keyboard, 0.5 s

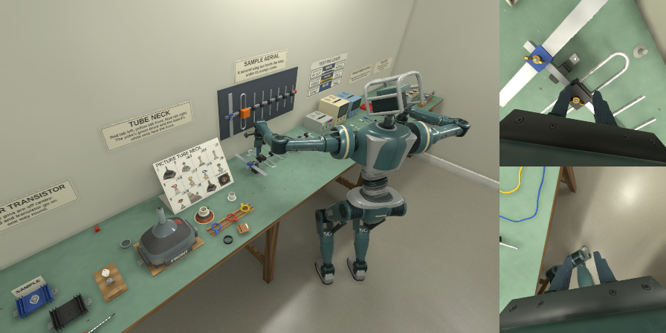R 983 928 1566, 0 100 0, 97 0 -26, 40. L 69 992 1467, -1 100 0, 21 0 98, 39. Base. Camera 1113, 1 60 80, 100 -1 0

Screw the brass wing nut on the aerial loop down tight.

L> d27 f1 w23 q7
